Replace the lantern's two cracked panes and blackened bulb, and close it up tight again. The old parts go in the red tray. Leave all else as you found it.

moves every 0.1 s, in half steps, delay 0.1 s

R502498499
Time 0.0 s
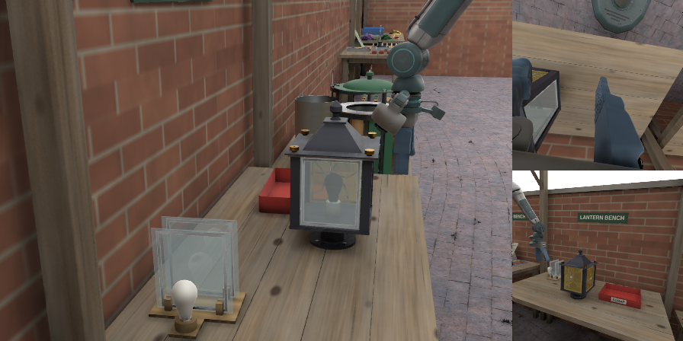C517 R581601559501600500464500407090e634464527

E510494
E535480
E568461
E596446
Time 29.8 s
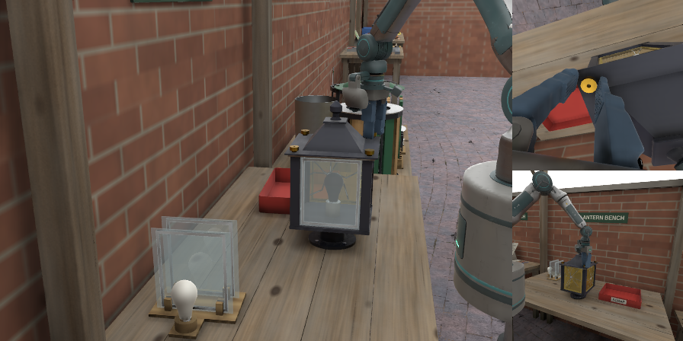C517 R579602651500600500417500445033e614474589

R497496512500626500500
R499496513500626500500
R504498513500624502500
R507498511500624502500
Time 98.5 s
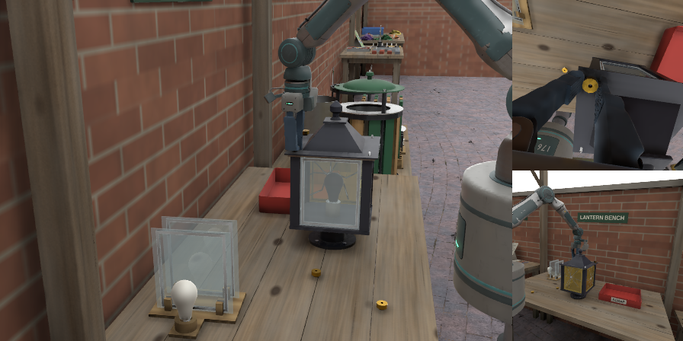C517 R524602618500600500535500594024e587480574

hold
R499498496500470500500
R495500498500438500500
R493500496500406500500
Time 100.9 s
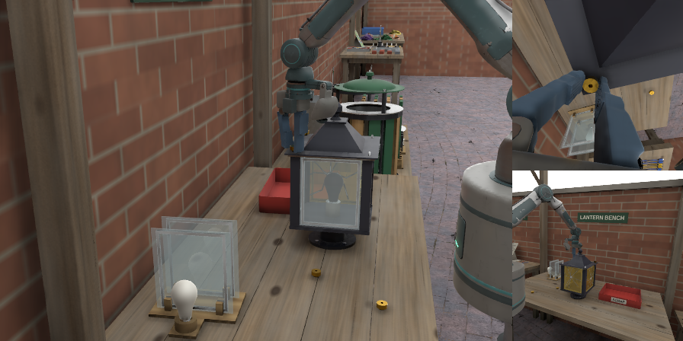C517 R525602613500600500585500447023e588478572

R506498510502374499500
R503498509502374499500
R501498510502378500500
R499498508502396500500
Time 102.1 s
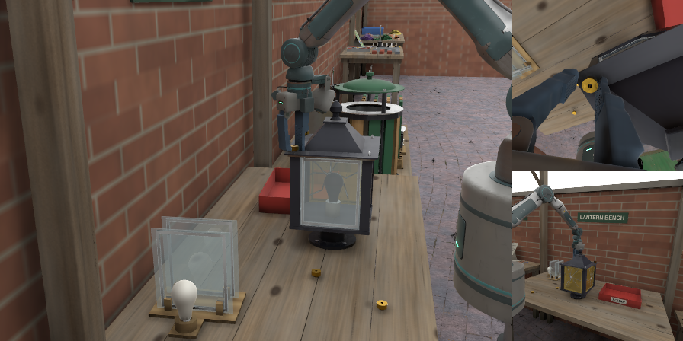C517 R526602617501600500588500548033e588479574

R506498485499612502500
R502498482499622502500
R498498482500624500500
R496498482498624498500
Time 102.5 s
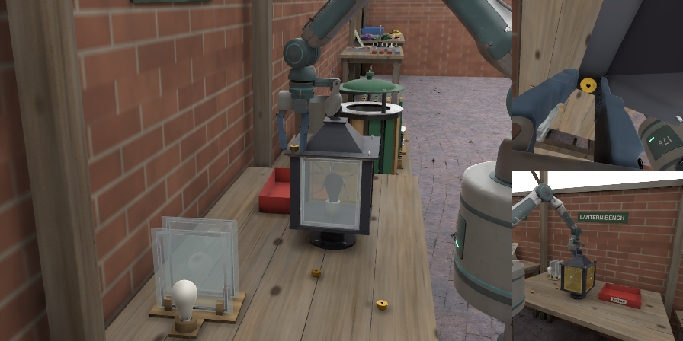C517 R527602614500600500598500479033e589478573

R493498485498624501500
R490498487498626501500
R489496488500626500500
R486496493500624500500
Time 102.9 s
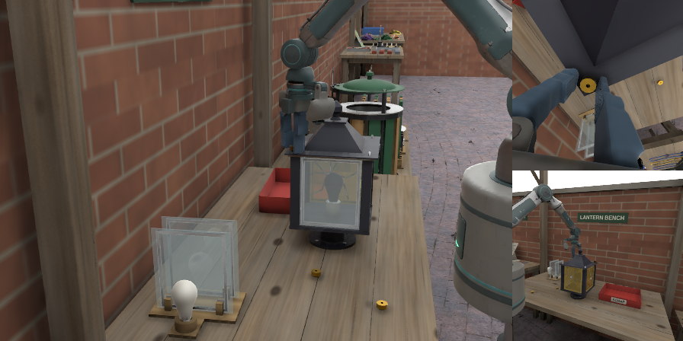C517 R525602612500600500537500407033e588478571

R486498497500624500500
R486498500498624502500
R486498503498624502500
R490496507498624501500
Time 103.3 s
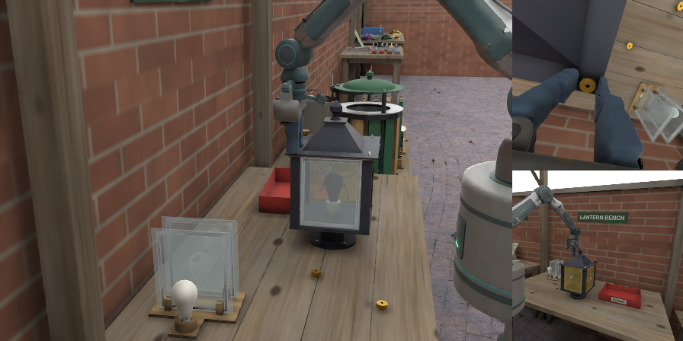C517 R521602612500600500453500412033e586480572

R491496509500624500500
R494498511500626500500
R496498512500626500500
R500498515499624502500
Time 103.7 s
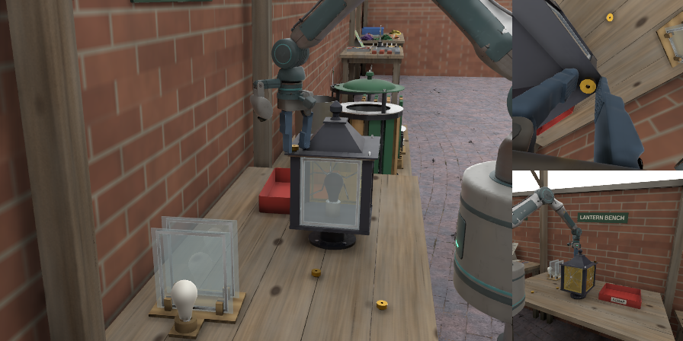C517 R520602614500600500402500480033e585481573

R503496515500624502500
R506498512500624500500
R509496510500624500500
R512498510500624500500
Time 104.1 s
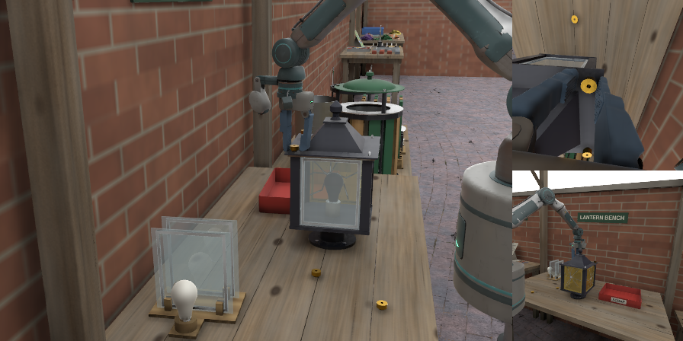C517 R520602617500600500421500562033e585482574

R515496509500624500500
R517498504500624500500
R516496499500622500500
R514498495500606500500
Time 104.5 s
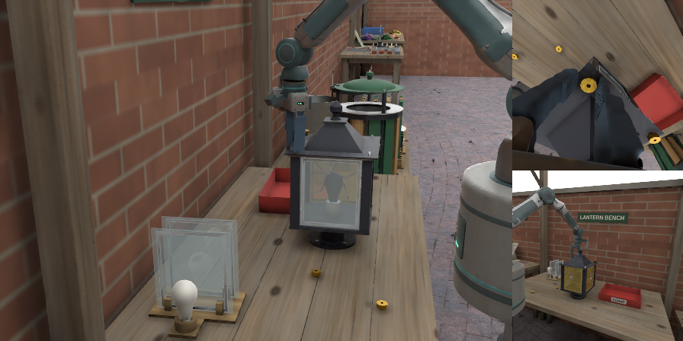C517 R523602619500600500496500600033e587481575

R510496492500582500487
R507498493500548500500
R502498493
hold
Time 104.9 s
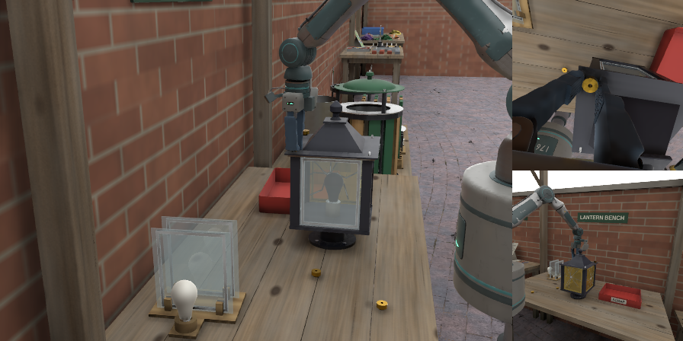C517 R524602618500600500535500594024e587480574

hold
R501498497500498500495
hold
R501498497500500500500
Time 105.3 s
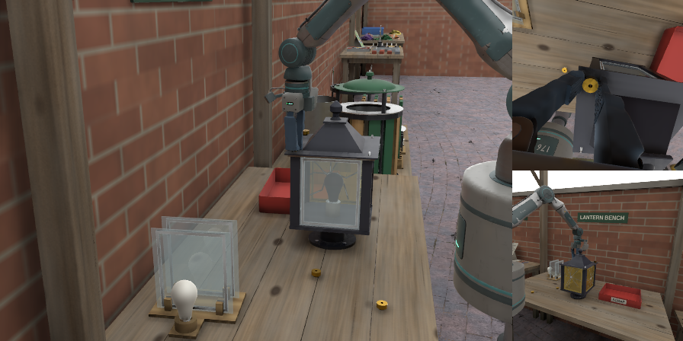C517 R524602618500600500534500594023e587480574

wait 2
R497498497500472500500
R495500498500440500500
R491500497500406500500
R489500496500388500500
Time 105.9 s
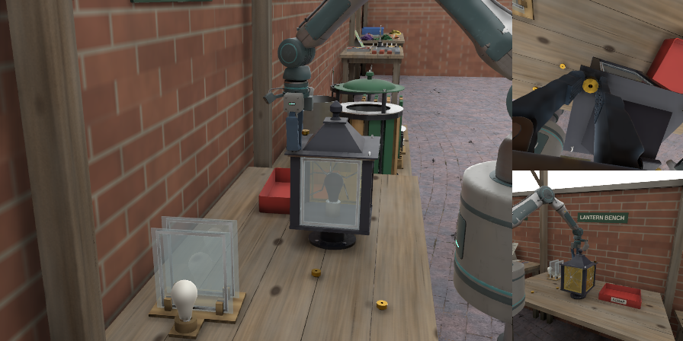C517 R523602618500600500508500600023e586481574

R488500494500378500500
R490500492500374500500
R490500489499374502500
R493500487500374500500
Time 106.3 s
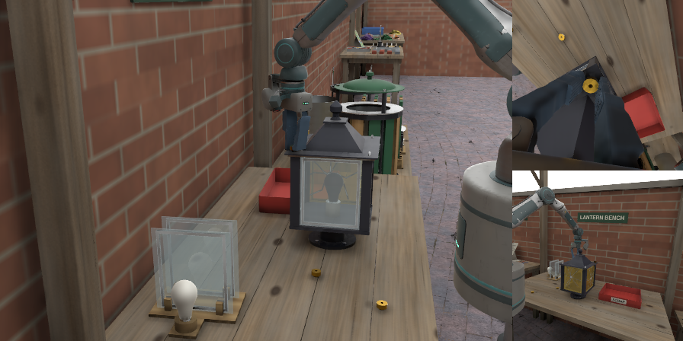C517 R522602618501600500439500579022e585481574

R496500485501376502500
R498500483501376502500
R502498483500374500500
R503498484500374500500
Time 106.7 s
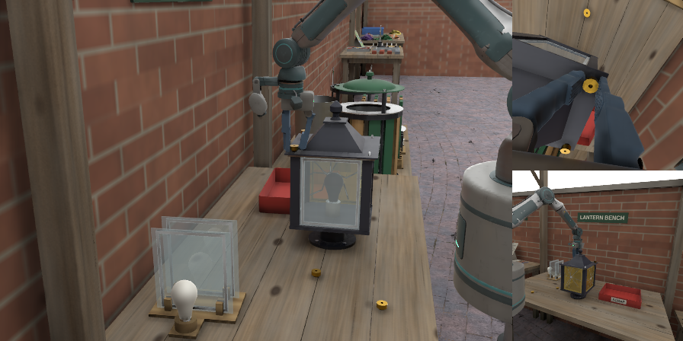C517 R520602615500600501400500504022e585481573

R507498485500374500500
R508498486500376500500
R511498488501376498500
R513498491501376499500
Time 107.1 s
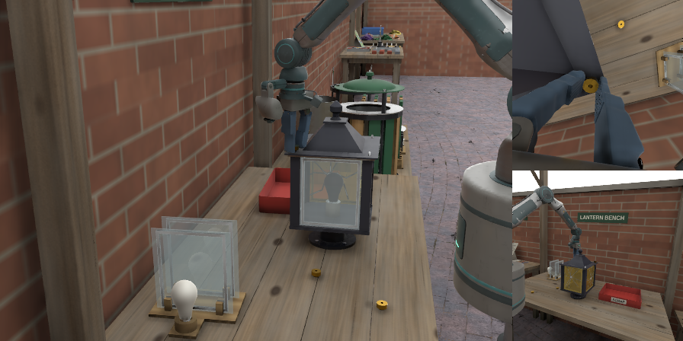C517 R521602613499600500441500419022e586480572

R514498492502374499500
R515498495502376499500
R514498499502376498500
R514498502502376498500
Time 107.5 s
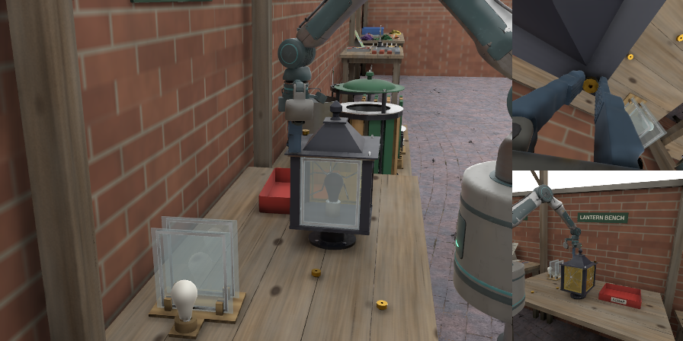C517 R524602612499600500524500403023e588478572

R511498504503374499500
R510498506503374499500
R508498508503376500500
R505498508503376501500
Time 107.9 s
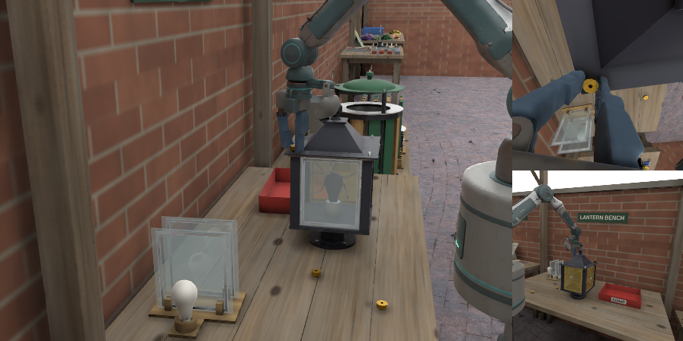C517 R526602614500600499590500457023e588478573

R503498509502376499500
R499498510502378500500
R499498508504394500500
R498498506504418501510
